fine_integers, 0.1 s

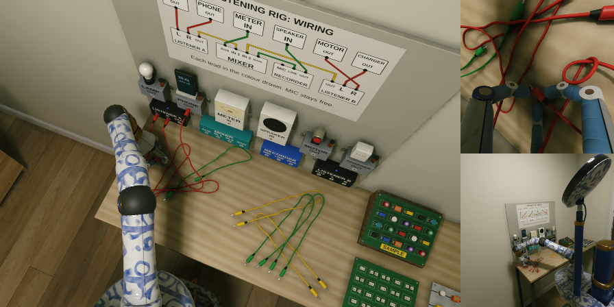R 565 234 11, -4 -44 -90, 11 89 -44, 27, tips 0 -22 133, 18 11 133, -18 11 133. Base. Camera 199 -172 1282, 35 13 -93, 38 -92 1
56471,23444,1107,-1817,-30360,7129,2664,0,-2152,13270,1831,1071,13284,-1841,1055,13317,0,0,0

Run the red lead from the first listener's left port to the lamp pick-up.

56173,23303,577,-93,-30664,7194,1340,0,-1152,13270,1331,767,13284,-1341,755,13317,0,-14,0
